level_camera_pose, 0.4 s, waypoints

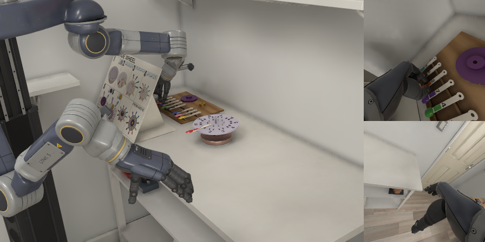R -81 487 725, 8 99 10, 100 -9 4, 96, tips 15 -12 123, 21 106 124, 4 106 125, -13 107 122, -28 104 102. L -138 666 1750, -15 99 -9, 52 0 -85, 5, tips 15 -32 124, 16 -61 126, 7 -44 74, -10 -40 66, -21 -39 60. Base. Camera 1496, -3 41 91, 100 7 0
R480622431508599510600491504096t500500500i500500500m500500500r500500500l500500500 L465666687485599491552500415005t500500500i500500500m500500500r500500500l500500500 B500500500

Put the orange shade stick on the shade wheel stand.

L465667687485599491552500415004t500498500i500502500m500500499
